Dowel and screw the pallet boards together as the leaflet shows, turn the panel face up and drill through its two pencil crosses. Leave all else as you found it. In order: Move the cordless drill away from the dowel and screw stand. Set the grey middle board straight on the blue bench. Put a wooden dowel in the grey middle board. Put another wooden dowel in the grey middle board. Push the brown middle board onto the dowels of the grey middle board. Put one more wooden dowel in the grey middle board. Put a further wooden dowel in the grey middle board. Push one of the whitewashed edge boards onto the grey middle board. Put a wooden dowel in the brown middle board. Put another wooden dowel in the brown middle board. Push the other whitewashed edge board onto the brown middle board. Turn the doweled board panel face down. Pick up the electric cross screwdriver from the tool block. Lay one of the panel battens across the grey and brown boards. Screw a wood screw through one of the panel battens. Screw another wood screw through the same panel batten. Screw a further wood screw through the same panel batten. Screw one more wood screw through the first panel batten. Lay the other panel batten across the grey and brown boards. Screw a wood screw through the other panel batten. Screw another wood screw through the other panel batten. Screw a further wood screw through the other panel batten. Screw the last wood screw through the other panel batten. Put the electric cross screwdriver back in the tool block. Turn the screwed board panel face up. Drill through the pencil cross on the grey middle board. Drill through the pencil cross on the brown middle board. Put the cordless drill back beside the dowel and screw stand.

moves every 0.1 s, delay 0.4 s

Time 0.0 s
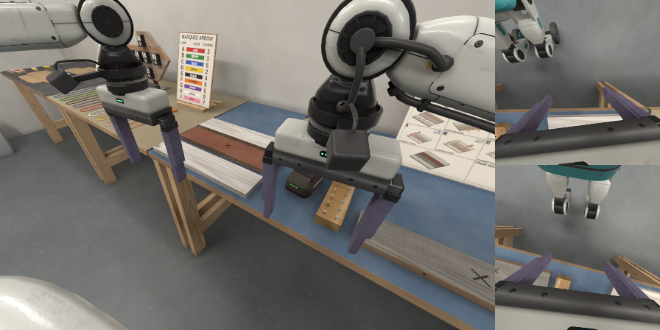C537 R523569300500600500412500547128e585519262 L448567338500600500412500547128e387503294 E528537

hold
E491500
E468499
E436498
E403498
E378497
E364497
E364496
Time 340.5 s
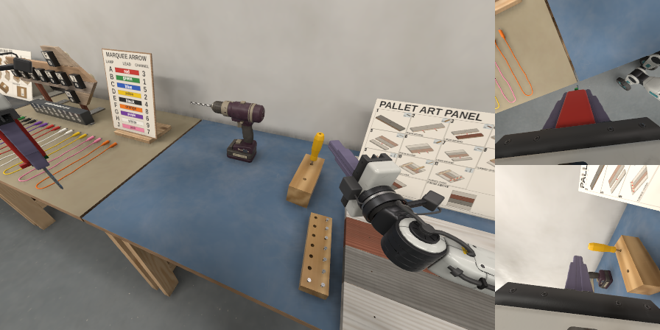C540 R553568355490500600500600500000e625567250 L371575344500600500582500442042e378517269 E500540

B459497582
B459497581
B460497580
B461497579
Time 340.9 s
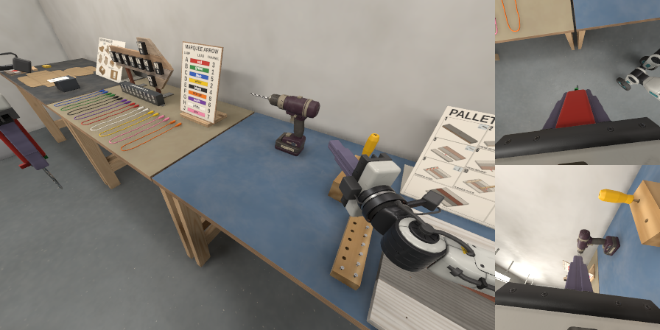C540 R553568355490500600500600500000e625567250 L371575344500600500582500442042e378517270 E500540

B462497577
B463497574
B465498571
B467498567
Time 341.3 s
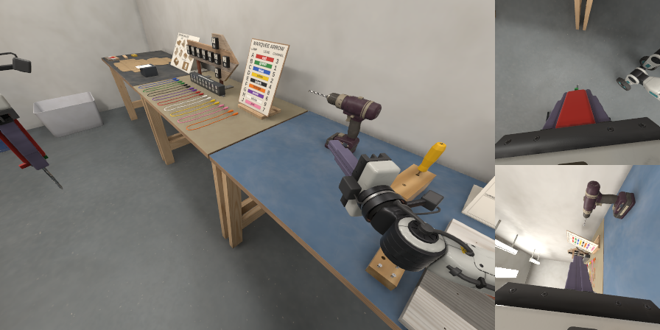C540 R553568355490500600500600500000e624567252 L371575344500600500582500442042e376517264 E500540

L501499500 B469498562
R501500499 B472498557
B475499552
L501499501 B477499546
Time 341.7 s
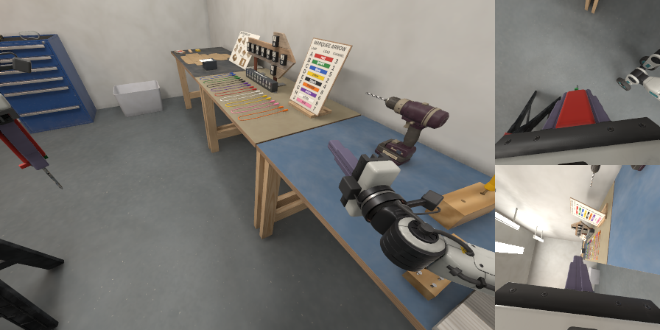C540 R553568355490500600500600500000e625567251 L371575344500600500582500442042e378517270 E500540

B480500540
R502500500 B483500534
L501499501 B487500527
R501501500 B490499519
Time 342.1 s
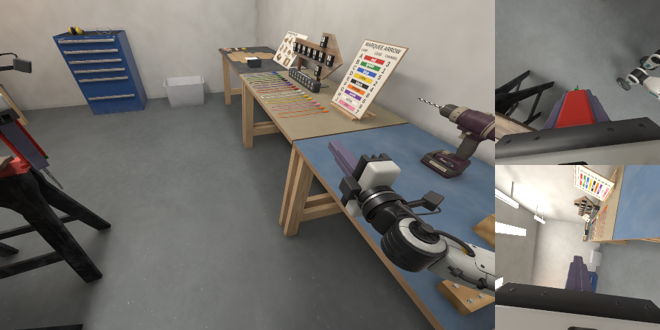C540 R553568355490500600500600500000e625567251 L371575344500600500582500442042e378517270 E500540

B494500512
L502499501 B497500506
R501500500 L501499501 B497500500
R501500500 B492500496
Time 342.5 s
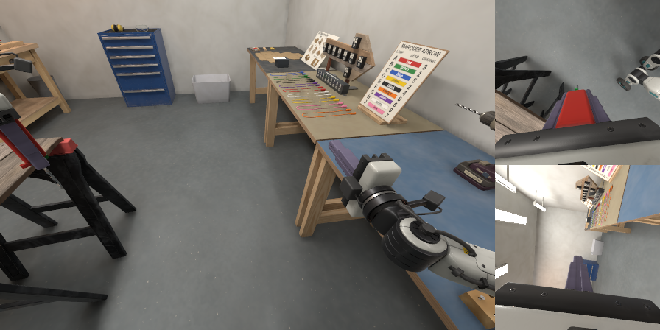C540 R553568355490500600500600500000e625567250 L371575344500600500582500442042e378517270 E500540

B485500494
B477500492
L499498499501500500500 B470500489
B464501486
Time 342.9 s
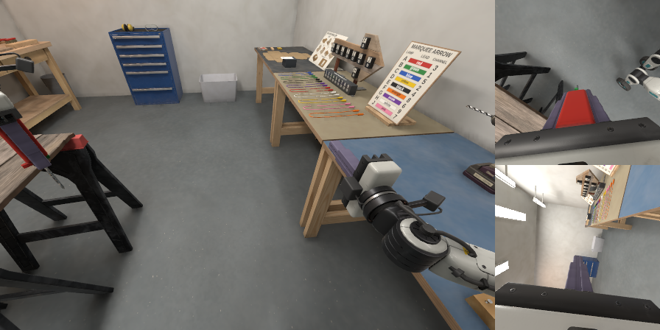C540 R553568355490500600500600500000e625567250 L372575344500600500582500442042e379517270 E500540

B459501483
B453501481
B448501480
R501499499 L501498499 B444501478
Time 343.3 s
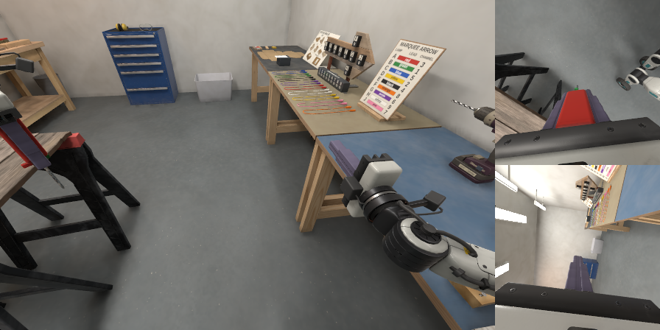C540 R553568355490500599500600500000e625566250 L372575344500600500582500442042e378517270 E500540

L501499500 B440501476
B437501474
B434502474
B431502473
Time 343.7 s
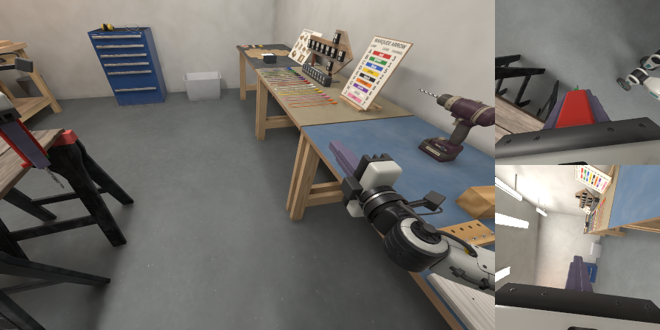C540 R553568355490500599500600500000e625566250 L372575344500600500582500442042e378517270 E500540

R500500499 B430502472
B430502472
B430502472
B430502472
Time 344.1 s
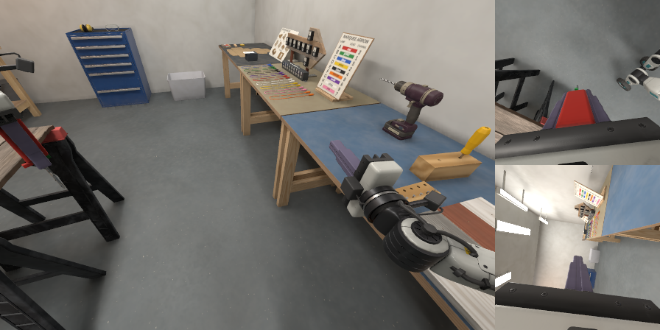C540 R553568355490500599500600500000e625566250 L372575344499600500582500442042e378517270 E500540

B431502472
B433501473
B436501475
B440501476
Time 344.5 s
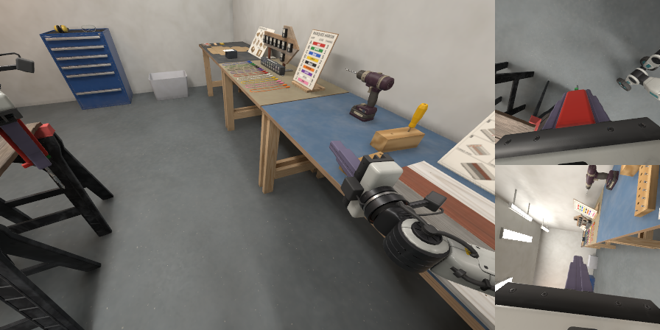C540 R553568355490500599500600500000e626566244 L372575344499600500582501442042e379517267 E500540

B444501477
B448501479
B452501481
R499500501 L499499499 B458501484
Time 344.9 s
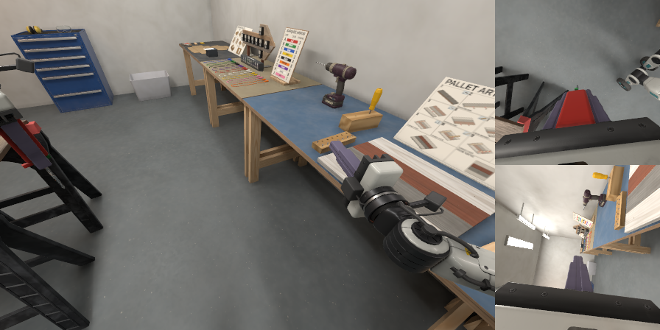C540 R553568355490500599500600500000e625566250 L372575345499600500582501442042e378517270 E500540

B464501486
L500499501 B470500488
B477500490
B484500493
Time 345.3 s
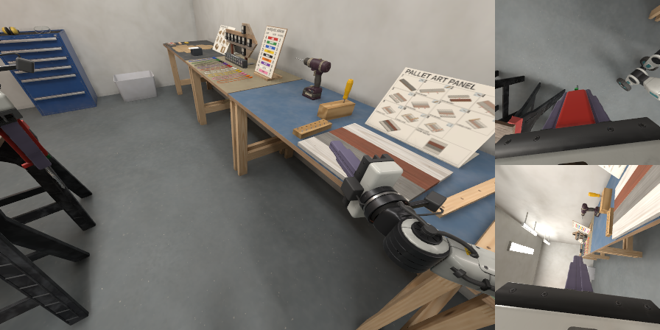C540 R554568355490500599500600500000e625566250 L372575345499600500582501442042e378517270 E500540

B491500497
B497500498
B505500494
B514500486
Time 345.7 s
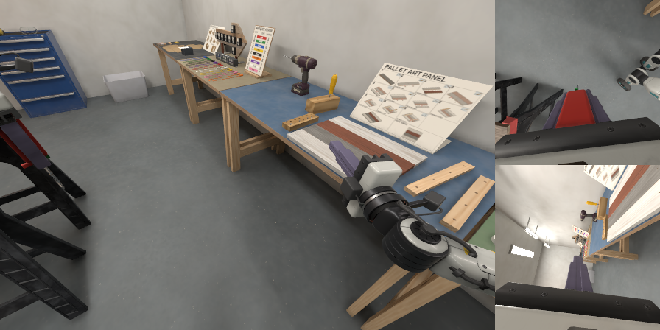C540 R553568355490500600500600500000e625567250 L372575344500600500582501442042e378517270 E500540

B522499478
R501501501 B530499469
L501499501 B537499461
R501500500 B544498454
